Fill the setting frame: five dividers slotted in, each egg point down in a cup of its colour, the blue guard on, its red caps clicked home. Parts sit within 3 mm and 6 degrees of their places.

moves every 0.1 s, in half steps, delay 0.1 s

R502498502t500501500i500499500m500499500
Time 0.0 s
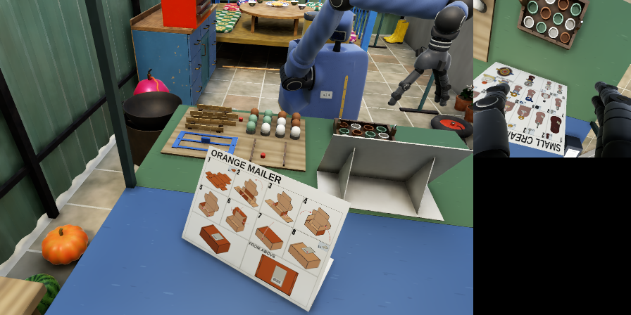C536 R662620505500600500599500512152t500408677i515590678m485590678e609554605

R501498506t500509500i500491500m500491500
R500498512t500512500i500488500m500488500
R500498514t500511499i500489499m500489499e491496505
Rt500508499i500490499m500490499e497498504
R503498505t500507500i500489500m500489500
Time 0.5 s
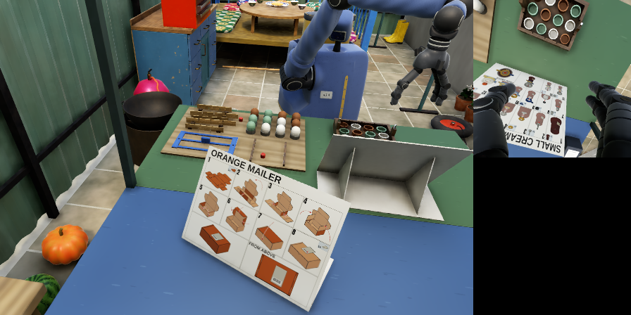C536 R662621507500600500599500512131t500422676i515576678m485576678e607553606

Rt500506500i500488500m500488500
Rt500506500i500488500m500488500
Rt500507500i500488500m500488500
R501496504t500508500i500488500m500488500
R503496507t500508500i500488500m500488500
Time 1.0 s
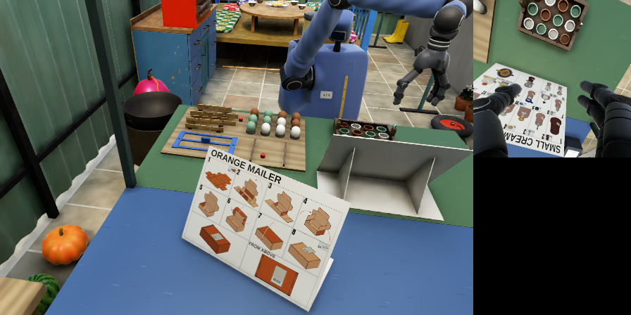C536 R662620507500600500599500512103t500432677i515558678m485558678e608553606

Rt500509500i500488500m500488500
Rt500509500i500488500m500488500
Rt500510500i500488500m500488500
Rt500510500i500488500m500488500
Rt500510500i500488500m500488500
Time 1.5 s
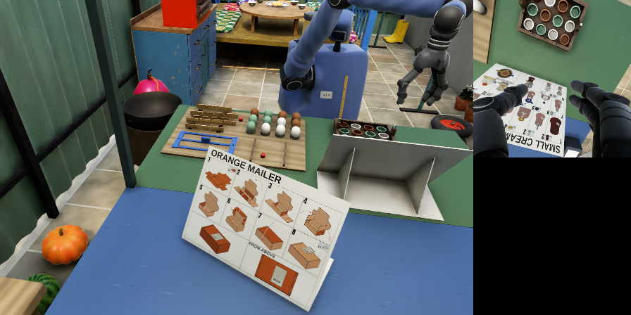C536 R662620507500600500599500512074t500445677i515542678m485542678e607553606

Rt500511500i500488500m500488500
Rt500512500i500488500m500488500e497500491
Rt500512500i500488500m500488500e492496488
R502498502t500512500i500488500m500488500e487494483
Rt500512500i500495500m500495500e483494483
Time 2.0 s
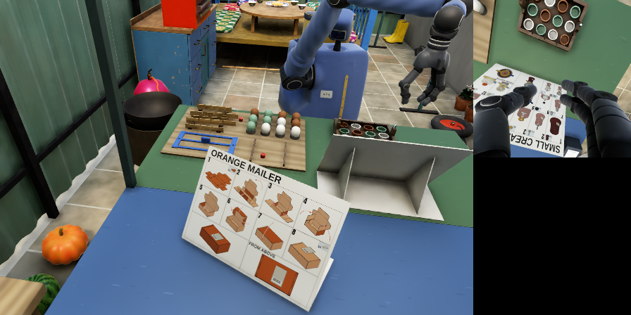C536 R662620507500600500599500512036t500463677i515522678m485522678e605551605

Rt500513500i500495500m500495500e479490480
Rt500513500e477488480
Rt500502499i500497499m500497499e476486477
R502498502t500509496i500491497m500491497e472484477
Rt500502500i500499500m500499500e470482474
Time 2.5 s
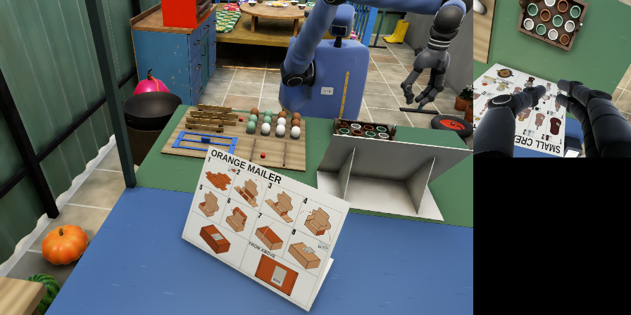C536 R662620507500600500599500512018t500476676i515517678m485517678e600548602

Rt500509498i500495499m500495499e470482474
R502500502t500512496i500493497m500493497e470480472
Rt500500501i500503501m500503501e470478472
Re470476472
Re473478471
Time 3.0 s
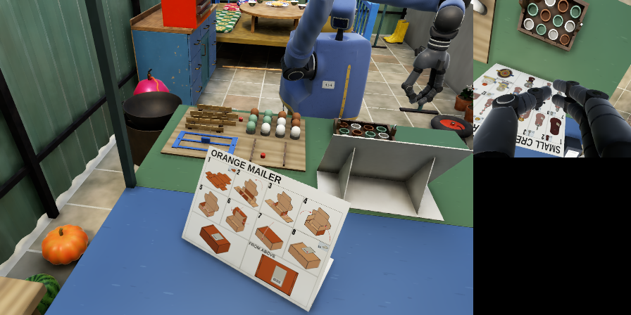C536 R662620507499600500599500512008t500484675i515514677m485514677e591540595

Re475478471
Re474478473
Ri500501500m500501500e478478474
Re480480474
R502498502e480480474
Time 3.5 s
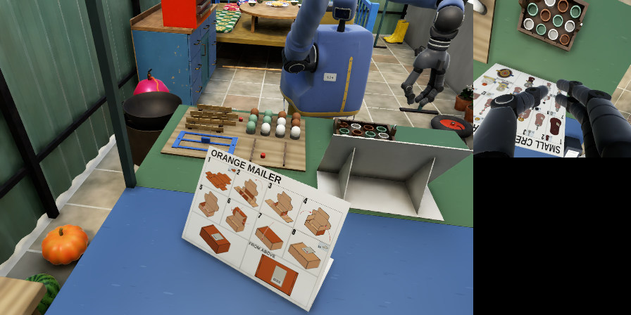C536 R662621507499600500599501512013t500481676i515517678m485517678e584534590

Re482480475
Re484480475
Re484480475
Re484480475
Re486480475
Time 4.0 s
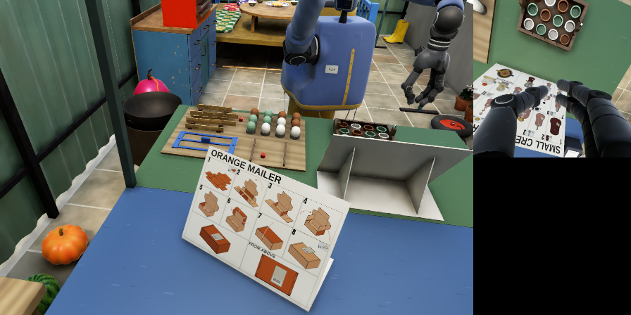C536 R662621507499600500599501512014t500481676i515517678m485517678e581529586

Re488480476
Re488480476
Re488480476
Re490480476
Re492480478
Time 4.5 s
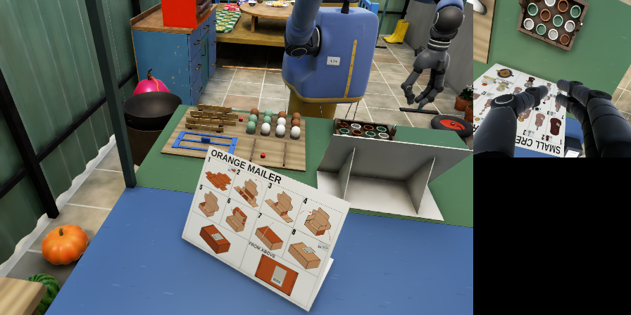C536 R662621507499600500599500512014t500481676i515517678m485517678e577522580

Re494482479
Re494482479
Re494482479
R502496502e495484481
Re497488483
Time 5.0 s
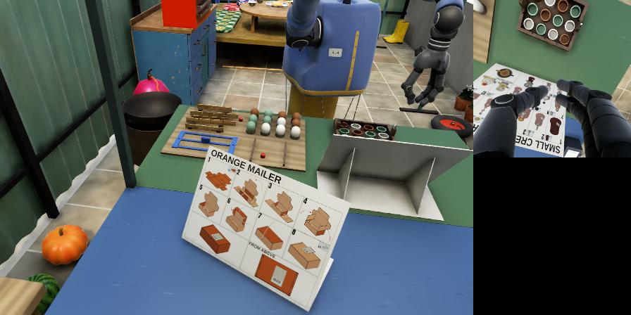C536 R662621507499600500599500512014t500481676i515517678m485517678e575516576

R502496502e497492485
Re498494487
Re500496490
Re502496490
R502496502
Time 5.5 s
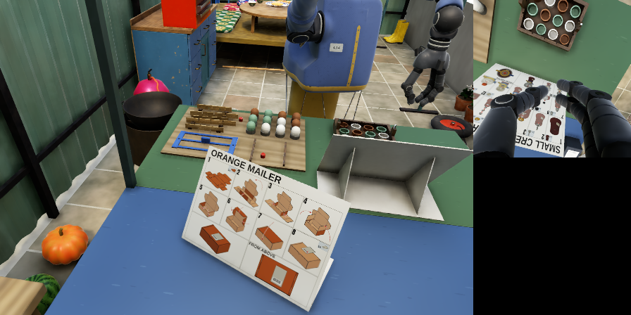C536 R662620507500600500599500512014t500481676i515517678m485517678e574513573

hold
hold
hold
hold
B500502496
B499506486
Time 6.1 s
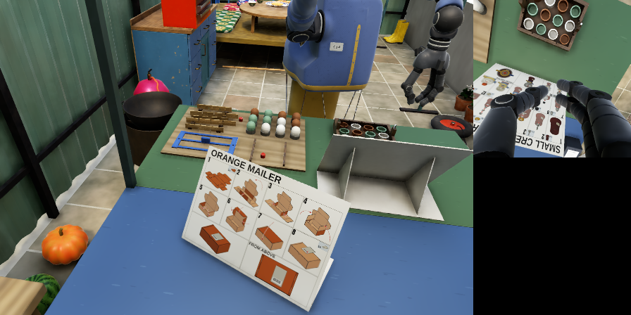C536 R661620507500600500599500512014t500481676i515518678m485518678e573512573

B498512472
B497518459
B497523448
B496527438
B496530430
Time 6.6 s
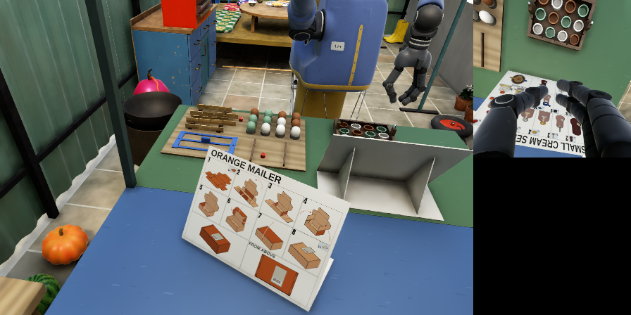C536 R644620508500600500600500499014t500481676i515518678m485518678e566512583

B496533424
B496534421
B496534421
B496533423
B496532428
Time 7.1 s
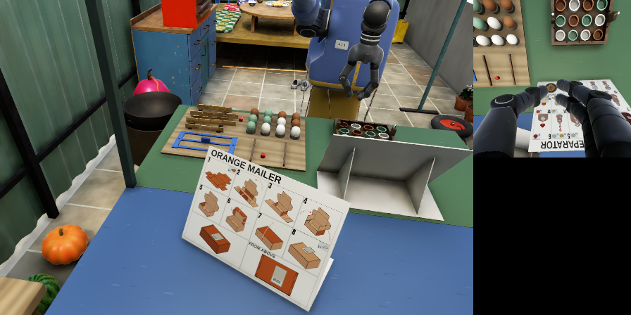C536 R603620519500600500595500469014t500481676i515518678m485518678e551512616

B496529435
B496524444
B497519454
B498514467
B499509480
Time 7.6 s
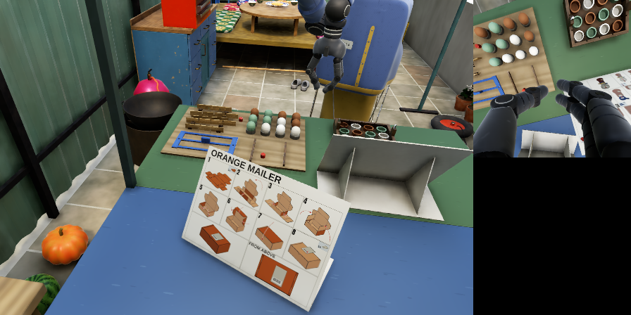C536 R581620531500600500587500451014t500481676i515518678m485518678e547512637

hold
hold
hold
hold
R506496501
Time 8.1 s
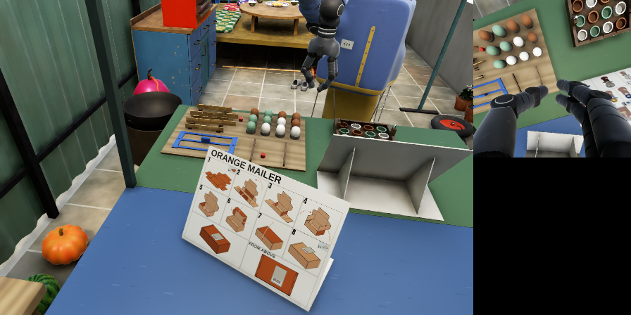C536 R579620532500600500587500450014t500481676i515518678m485518678e548512638

hold
hold
hold
R489500506500498500500
R475502514500494500500
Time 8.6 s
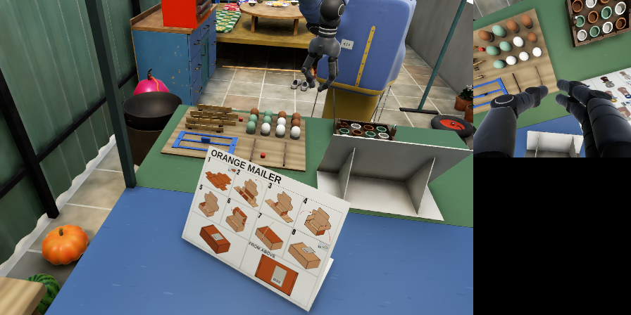C536 R579620532500600500587500451014t500481676i515518678m485518678e548512638

R458504521500484500500
R447506525498474500500
R438508530498468500500e470500533
R434510531500464498500
R432508531500462498500e456516529
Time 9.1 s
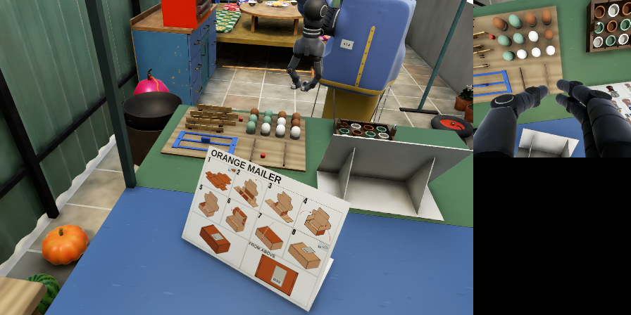C536 R564623539501600500596499472014t500481676i515518678m485518678e540512646

R432508531500462500500e448524529
R429512532500462500500e458516531
R429510532500460500500e470508531
R431508533500460500500e460520530
R431508533500462500500e459526527
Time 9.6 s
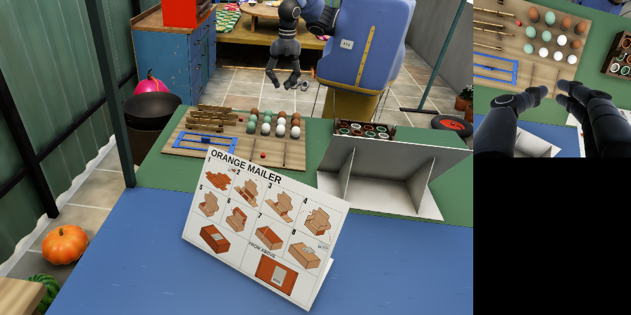C536 R547626546502600500600498504014t500481676i515518678m485518678e531514654

R429512532500462498500e467518525
R429510532500462500500e477510524
R432508531500462500500e470520521
R431508533500460500500e466526518
R429510532502460500500
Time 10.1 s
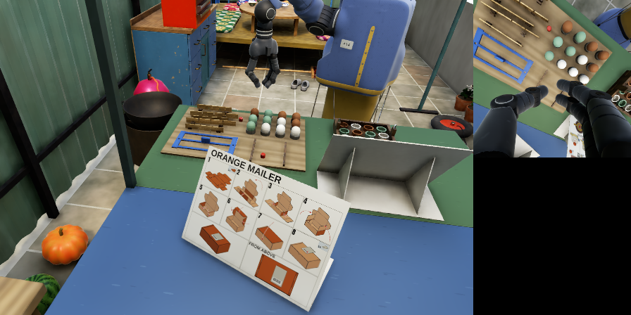C536 R526629555504600501591496541014t500481676i515518678m485518678e520520663

R429510532502462500500
R432510531500462500500
R431508533500462500500e475524514
R431508533502462500500e476526510
R429510532502462500500e485516505
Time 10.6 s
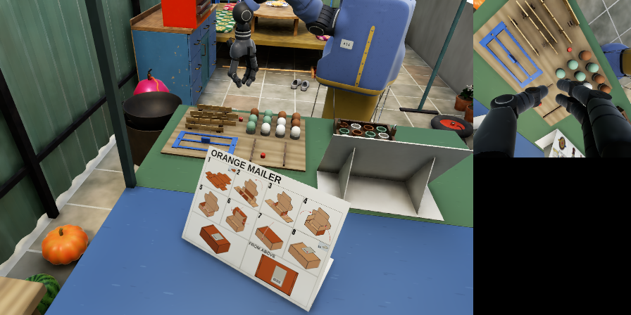C536 R508632562504600503574495568014t500481676i515518678m485518678e516522668

R432510531502460500500
R432510531502460500500e487516504
R431512533502462500500e479528504
R431518533502462500500
R436528529502460502500
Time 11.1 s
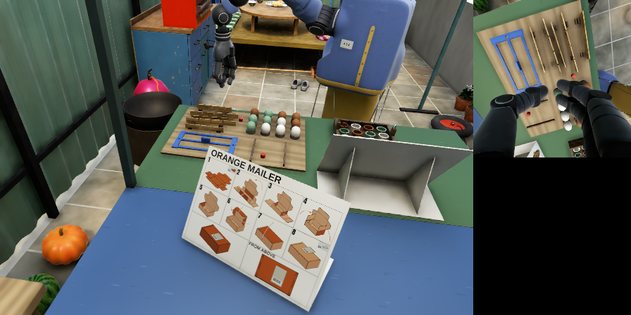C536 R489636570504600506546493589014t500481676i515518678m485518678e512525671

R443536524502460502500e482528497
R456546521502464502500e470546497
R467554516500466500500
R480556511500472500500e475546494
R493550507500480502500e475546494
